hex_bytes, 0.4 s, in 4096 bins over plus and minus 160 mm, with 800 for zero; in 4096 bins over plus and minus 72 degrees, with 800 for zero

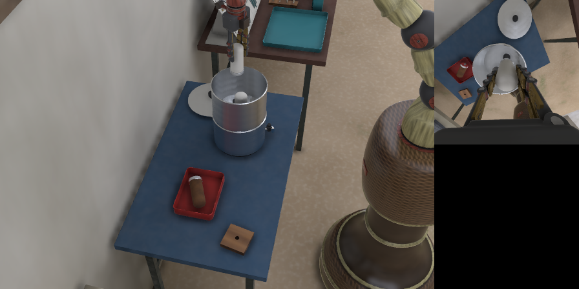R 27 1119 1428, 0 100 0, 68 0 73, 46. Camera 1531, -3 75 66, 100 4 0

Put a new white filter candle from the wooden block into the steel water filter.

80180CC3D800800800BD0
